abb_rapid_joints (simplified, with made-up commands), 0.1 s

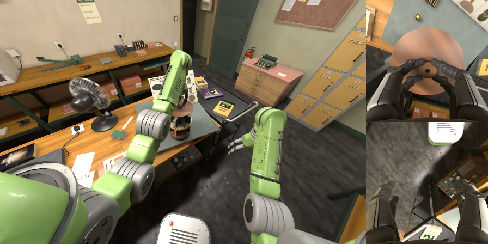R joints 7 -25 96 46 109 160 12, 469 -248 214, 0 0 -100, 0 100 0, 126, tips 18 -74 147, 18 74 147, -18 74 147, -18 -74 147. L joints -8 45 53 18 113 151 -83, 659 134 320, 4 7 -100, 90 -44 0, 11, tips 19 14 145, 18 -12 146, -18 -16 144, -18 18 145. Torso joints 847. Base. Head 10 48. Camera 113 13 792, 66 12 -75, 17 -98 0
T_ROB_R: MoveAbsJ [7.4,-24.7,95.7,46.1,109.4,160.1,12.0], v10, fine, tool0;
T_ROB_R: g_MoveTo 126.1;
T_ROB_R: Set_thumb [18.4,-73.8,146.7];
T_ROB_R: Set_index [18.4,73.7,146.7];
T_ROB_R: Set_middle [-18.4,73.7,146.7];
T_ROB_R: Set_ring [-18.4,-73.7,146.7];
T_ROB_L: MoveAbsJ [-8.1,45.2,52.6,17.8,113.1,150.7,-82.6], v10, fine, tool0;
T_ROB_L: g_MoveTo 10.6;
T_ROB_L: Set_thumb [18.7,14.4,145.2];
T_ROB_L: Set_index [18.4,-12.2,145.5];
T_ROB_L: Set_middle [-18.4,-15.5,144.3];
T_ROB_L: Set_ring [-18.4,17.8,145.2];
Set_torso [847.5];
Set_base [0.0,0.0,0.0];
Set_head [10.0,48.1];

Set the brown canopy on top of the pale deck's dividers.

T_ROB_L: MoveAbsJ [-8.1,44.4,52.4,18.5,113.4,150.3,-82.2], v40, fine, tool0;
T_ROB_L: g_MoveTo 0.5;
T_ROB_L: Set_thumb [17.3,5.8,141.8];
T_ROB_L: Set_index [20.4,5.8,136.5];
T_ROB_L: Set_middle [-16.4,2.3,135.5];
T_ROB_L: Set_ring [-16.4,-3.2,135.3];
Set_base [-0.1,0.2,0.0];
